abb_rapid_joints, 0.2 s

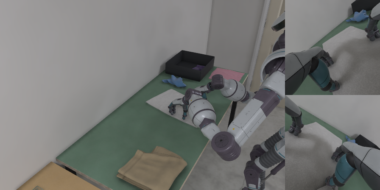R joints 31 10 -40 122 -18 -101 49, 560 1 847, 4 -2 -100, 97 -25 4, 70, tips 21 12 153, 30 103 154, 6 103 154. L joints 43 52 -42 120 31 -66 41, 619 214 843, 1 -1 -100, -98 21 -2, 70, tips 21 -13 154, 30 -103 154, 6 -103 154. Torso joints 501. Base. Camera 24 1566 1905, 47 -71 -52, -84 -54 -2
T_ROB_R: MoveAbsJ [31.2,9.6,-39.8,122.4,-18.0,-100.9,48.6], vmax, fine, tool0;
T_ROB_R: g_MoveTo 70.3;
T_ROB_R: Set_thumb [21.4,12.5,153.0];
T_ROB_R: Set_index [30.1,103.0,154.5];
T_ROB_R: Set_middle [6.2,103.3,154.3];
T_ROB_L: MoveAbsJ [43.2,52.4,-42.0,120.2,30.6,-66.3,40.7], vmax, fine, tool0;
T_ROB_L: g_MoveTo 70.2;
T_ROB_L: Set_thumb [21.3,-12.6,153.7];
T_ROB_L: Set_index [30.0,-103.2,154.4];
T_ROB_L: Set_middle [5.8,-103.1,154.2];
Set_torso [500.8];
Set_base [0.0,0.0,0.0];

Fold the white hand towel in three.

T_ROB_R: MoveAbsJ [30.9,9.4,-40.1,122.7,-18.5,-101.5,48.7], vmax, fine, tool0;
T_ROB_R: g_MoveTo 70.6;
T_ROB_R: Set_thumb [21.2,12.5,152.9];
T_ROB_R: Set_middle [6.3,103.1,154.5];
T_ROB_L: MoveAbsJ [42.9,52.4,-42.0,120.0,30.0,-65.6,40.8], vmax, fine, tool0;
T_ROB_L: g_MoveTo 70.0;
T_ROB_L: Set_thumb [22.3,-13.3,153.7];
T_ROB_L: Set_index [29.9,-103.1,154.3];
T_ROB_L: Set_middle [5.8,-103.7,154.5];
Set_base [-0.1,0.1,0.0];
